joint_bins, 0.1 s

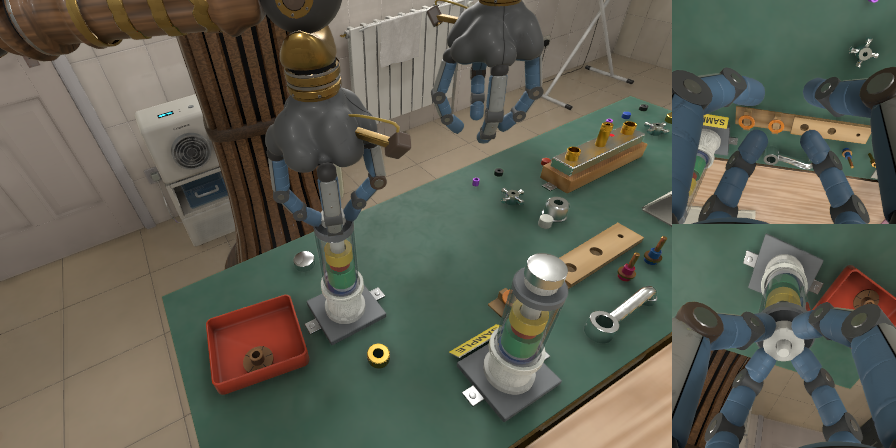R joints 20 89 -89 87 89 -91 169, 721 8 232, 0 0 -100, -21 -98 0, 27, tips 0 -23 178, 23 0 178, 0 23 178, -24 0 178. L joints 58 83 -82 113 86 -100 31, 631 293 257, 0 0 -100, -92 39 0, 52, tips 0 36 179, 36 0 179, 0 -35 179, -36 0 179. Torso joints 384. Base. Camera 1146 -83 601, -73 16 -67, 30 95 -10

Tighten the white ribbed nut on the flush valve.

129 128 128 129 127 129 126 16 128 126 129 131 128 130 128 132 130 125 128 130 128 128 128 128 128 128 128 67 128 128 128 128 128 128 128 128 128 128 128 128 128 128 128 128
